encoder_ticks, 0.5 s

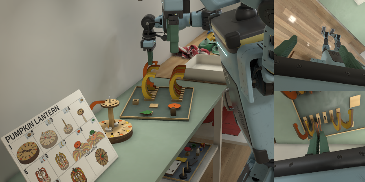R joints 100 89 -88 80 -89 88 2, 361 -661 182, -1 1 -100, 20 98 1, 4. L joints 6 135 45 104 -38 102 -138, 323 288 531, 0 0 -100, 0 -100 0, 110. Torso joints 485. Base. Camera 407 1362 812, 1 -93 -36, -100 0 -5
3187,3064,1050,2959,1035,3047,2076,4,2121,3587,2560,3227,1616,3209,476,110,485,0,0,2048

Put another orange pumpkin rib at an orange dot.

3327,3012,1124,2998,1014,3266,2263,0,2115,3586,2558,3229,1614,3205,475,110,487,0,0,2048
